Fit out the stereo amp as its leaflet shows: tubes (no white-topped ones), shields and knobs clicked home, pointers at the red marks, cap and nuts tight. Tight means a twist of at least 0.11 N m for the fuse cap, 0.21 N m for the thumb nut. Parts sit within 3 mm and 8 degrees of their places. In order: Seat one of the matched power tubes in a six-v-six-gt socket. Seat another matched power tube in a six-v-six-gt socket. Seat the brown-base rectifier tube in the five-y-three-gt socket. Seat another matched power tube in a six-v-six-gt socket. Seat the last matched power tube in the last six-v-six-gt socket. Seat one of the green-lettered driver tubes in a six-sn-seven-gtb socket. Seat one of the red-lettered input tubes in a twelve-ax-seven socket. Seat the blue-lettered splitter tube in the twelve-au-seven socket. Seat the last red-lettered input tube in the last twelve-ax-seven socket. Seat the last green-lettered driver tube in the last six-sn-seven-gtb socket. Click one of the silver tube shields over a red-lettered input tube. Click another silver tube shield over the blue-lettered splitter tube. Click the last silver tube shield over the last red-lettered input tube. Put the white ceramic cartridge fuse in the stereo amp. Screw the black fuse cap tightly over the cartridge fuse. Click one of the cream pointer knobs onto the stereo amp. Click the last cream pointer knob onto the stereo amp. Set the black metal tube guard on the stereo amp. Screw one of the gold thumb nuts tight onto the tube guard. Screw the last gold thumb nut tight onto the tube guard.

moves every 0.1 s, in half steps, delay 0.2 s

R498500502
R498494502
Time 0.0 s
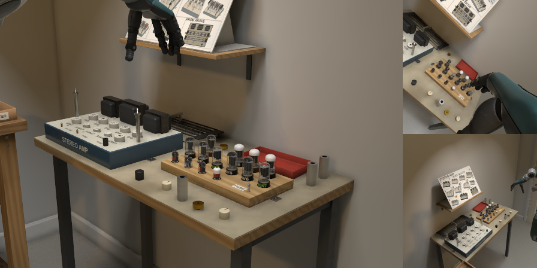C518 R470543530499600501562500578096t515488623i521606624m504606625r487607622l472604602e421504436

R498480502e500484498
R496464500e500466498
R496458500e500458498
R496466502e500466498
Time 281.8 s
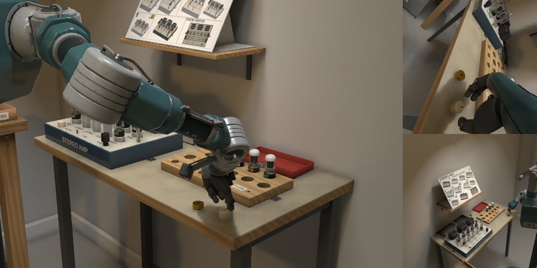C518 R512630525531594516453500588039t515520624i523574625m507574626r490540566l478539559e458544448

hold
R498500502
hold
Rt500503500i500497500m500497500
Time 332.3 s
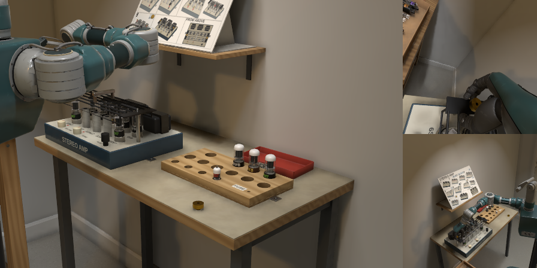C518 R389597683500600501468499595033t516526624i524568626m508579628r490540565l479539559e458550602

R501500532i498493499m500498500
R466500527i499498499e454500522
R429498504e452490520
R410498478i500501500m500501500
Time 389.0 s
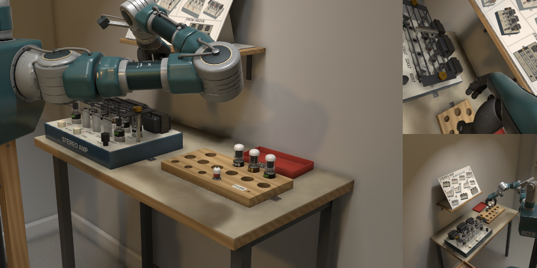C518 R464573596506600499518500598051t515514624i523579625m506580626r490540566l478539560e506550510

hold
hold
hold
hold
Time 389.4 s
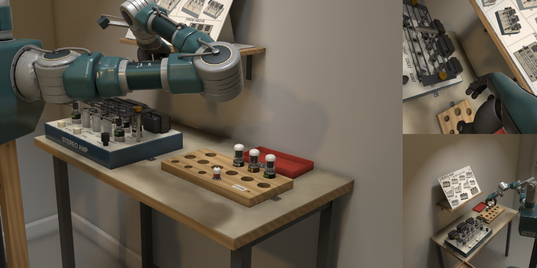C518 R464573596506600499518500598051t515514624i523579625m506580626r490540566l478539560e506550510

hold
hold
hold
hold
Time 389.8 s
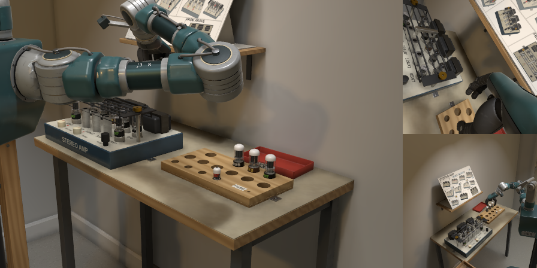C518 R464573596506600499518500598051t515514624i523579625m506580626r490540566l478539560e506550510

done
